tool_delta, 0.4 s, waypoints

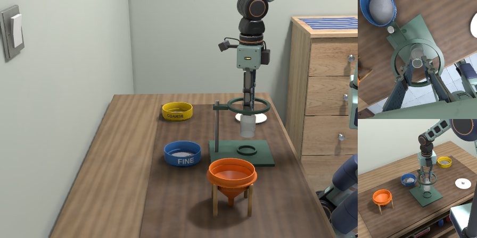R 190 474 1242, 0 100 0, 30 0 95, 25. Base. Camera 637, -1 38 93, 100 2 0

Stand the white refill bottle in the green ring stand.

R500500550500500500492
